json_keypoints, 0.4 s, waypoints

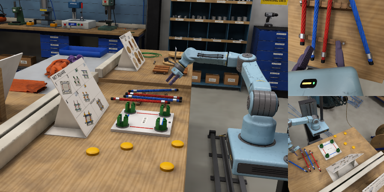R 518 -445 109, 61 21 -76, 32 -95 -1, 64. Camera 388 1427 616, 14 -94 -31, -99 -16 4
{"arm": {"points": [444.5, -470.2, 200.6, 504.1, -404.8, 109.3, 531.1, -484.3, 108.5]}}

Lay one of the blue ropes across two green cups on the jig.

{"arm": {"points": [457.3, -540.9, 193.6, 509.3, -468.8, 102.6, 546.6, -544.1, 103.1]}}
